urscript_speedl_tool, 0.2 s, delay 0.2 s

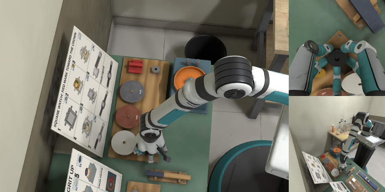R -2 1751 605, 0 100 0, -96 0 28, 40, tips 0 -26 147, 25 -8 146, 17 23 146, -17 23 147, -27 -9 147. Base. Camera 1778, -1 90 43, 100 1 0

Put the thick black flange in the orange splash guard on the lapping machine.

speedl(in_tool([-0.003, -0.002, -0.013, 0.00, 0.00, 0.00]), a=5)
rq_move(217)
set_thumb([0.000, 0.000, 0.000])
set_index([0.000, 0.000, 0.000])
set_middle([0.000, 0.000, 0.000])
set_ring([0.000, 0.000, 0.000])
set_little([0.000, 0.000, 0.000])
set_base([0.000, 0.000, 0.00])
